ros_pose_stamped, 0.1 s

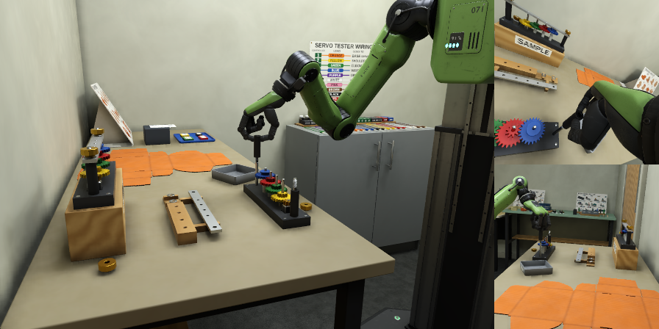R 464 -334 136, 3 -2 -100, 69 -72 3, 5, tips 18 32 106, 18 59 108, 7 45 62, -10 43 56. Base. Camera 1042 402 312, -58 -78 -24, -80 59 0
pose: {position: {x: 0.4642, y: -0.3339, z: 0.1363}, orientation: {x: 0.927, y: 0.374, z: 0.009, w: 0.014}}
gripper: {position: 0.0049}
thumb: {thumb_x: 0.0181, thumb_y: 0.0324, thumb_z: 0.1064}
index: {index_x: 0.0181, index_y: 0.0595, index_z: 0.1083}
middle: {middle_x: 0.0067, middle_y: 0.0450, middle_z: 0.0622}
ring: {ring_x: -0.0100, ring_y: 0.0426, ring_z: 0.0557}
base: {forward: 0.0000, left: 0.0000, turn_left: 0.000}

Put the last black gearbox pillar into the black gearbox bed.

pose: {position: {x: 0.4638, y: -0.3338, z: 0.1132}, orientation: {x: 0.921, y: 0.389, z: 0.009, w: 0.014}}
gripper: {position: 0.0000}
thumb: {thumb_x: 0.0181, thumb_y: 0.0368, thumb_z: 0.1041}
index: {index_x: 0.0192, index_y: 0.0520, index_z: 0.1047}
middle: {middle_x: 0.0068, middle_y: 0.0450, middle_z: 0.0621}
ring: {ring_x: -0.0100, ring_y: 0.0422, ring_z: 0.0560}
